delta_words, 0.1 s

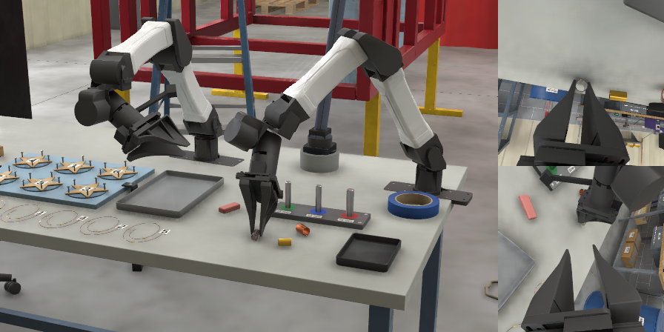R -144 507 1690, 74 56 -37, 34 -79 -52, 31. L 14 653 1580, -17 70 -69, 97 1 -23, 15. Camera 667, 0 31 95, 100 0 0

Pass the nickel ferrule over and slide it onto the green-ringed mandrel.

R right 0 L right 2 up 5 away 1 tipaway 0 close 1
